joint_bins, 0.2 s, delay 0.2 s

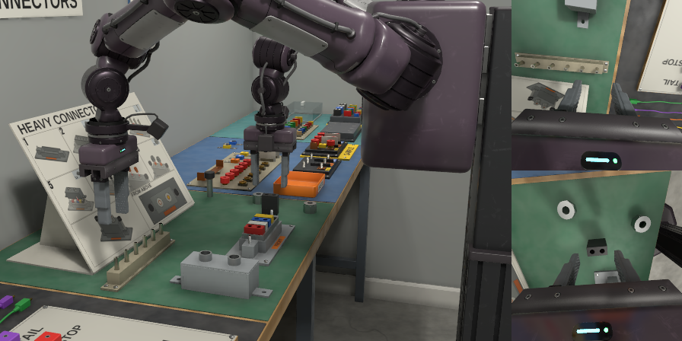R joints 119 44 -127 129 -65 6 -102, 367 -176 79, 0 0 -100, -100 -2 0, 55. L joints 123 39 -131 95 -69 23 -39, 520 251 132, 0 0 -100, 0 100 0, 47. Torso joints 740. Base. Camera 11 1108 464, 28 -92 -26, -96 -29 0

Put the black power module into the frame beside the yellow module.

118 128 128 125 130 119 126 127 128 128 128 128 128 128 128 110 128 128 128 128
